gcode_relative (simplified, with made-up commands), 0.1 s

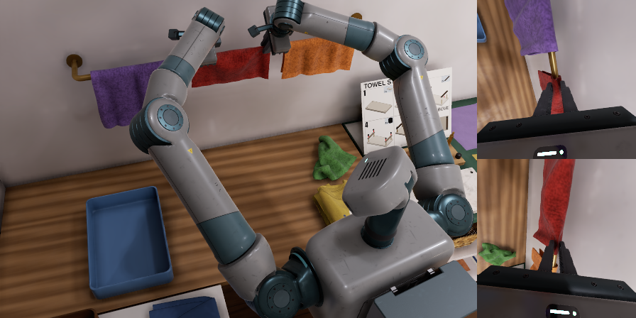R 769 -100 1320, 62 -11 -78, 77 -13 63, 13. L 805 110 1319, 62 -11 -78, 77 -14 63, 21. Base. Camera -296 489 2099, 62 -29 -73, -42 -91 0

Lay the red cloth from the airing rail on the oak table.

T1 G91 G1 X-0.7 Y0.2 Z0.9 A0.0 B0.0 C0.0 S10.4
T2 G91 G1 X-0.2 Y0.4 Z0.4 A0.0 B0.0 C0.0 S17.5
